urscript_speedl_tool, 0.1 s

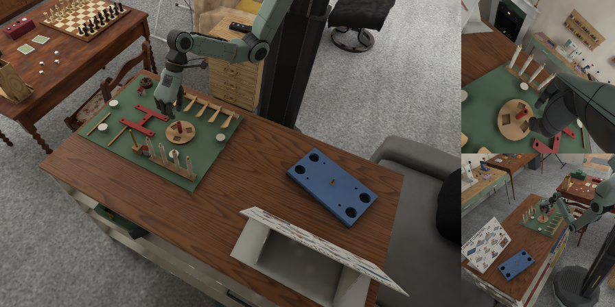R -196 846 772, 0 100 1, -43 1 -90, 13, tips 20 31 147, 21 73 148, 8 52 88, -13 49 79. Base. Camera 1851, 2 82 57, 100 -2 0

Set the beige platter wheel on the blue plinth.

speedl(in_tool([0.026, 0.019, 0.067, 0.00, 0.02, 0.04]), a=5)
rq_move(212)
set_thumb([0.002, 0.010, 0.003])
set_index([0.000, 0.000, 0.000])
set_middle([0.000, 0.000, 0.000])
set_ring([0.000, 0.000, 0.000])
set_base([0.000, 0.000, 0.00])
